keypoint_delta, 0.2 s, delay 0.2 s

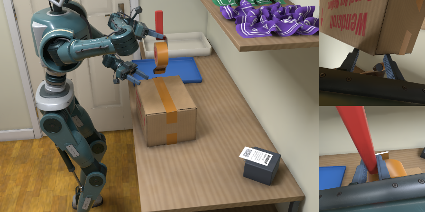R -6 614 1602, 92 37 13, 19 -12 -97, 22. L -96 841 1606, 80 26 -54, 55 1 83, 56. Base. Camera 1828, -1 53 85, 100 1 0

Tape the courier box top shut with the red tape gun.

R525505375502494490494505532 L502495501500513506495512499 B500500500
